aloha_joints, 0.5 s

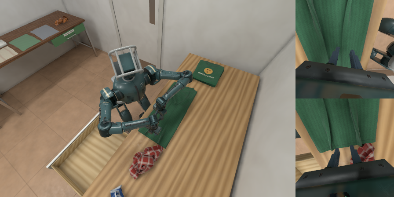R joints 111 25 -104 97 108 -84 -42, 445 -69 895, 0 -1 -100, 93 36 0, 33. L joints 111 29 -99 116 110 -83 3, 350 64 893, -5 -1 -100, -99 -14 5, 33. Torso joints 257. Base. Camera 748 -298 1902, -48 31 -82, 59 81 -4
[1.931, 0.507, -1.722, 2.025, 1.919, -1.454, 0.047, 0.30, 1.938, 0.429, -1.809, 1.698, 1.893, -1.461, -0.726, 0.30, 0.257, 0.000, 0.000, 0.000]

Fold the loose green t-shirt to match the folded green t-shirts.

[1.883, 0.437, -1.748, 1.754, 1.863, -1.473, -0.023, 0.33, 1.960, 0.558, -1.806, 1.928, 1.873, -1.445, -0.625, 0.33, 0.257, 0.000, 0.000, 0.000]
